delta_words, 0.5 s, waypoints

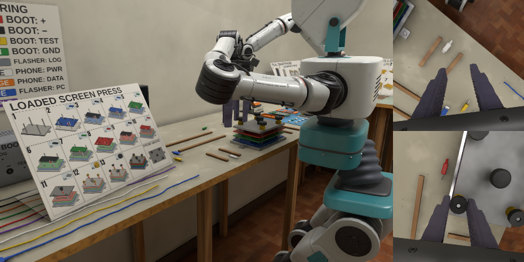R 175 288 1153, 0 100 0, 76 0 -65, 29. L 100 249 949, 0 100 0, 2 0 -100, 41. Base. Camera 390, 0 28 96, 100 1 0

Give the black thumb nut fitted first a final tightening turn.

R right 0 cw 3 open 12 B500500500
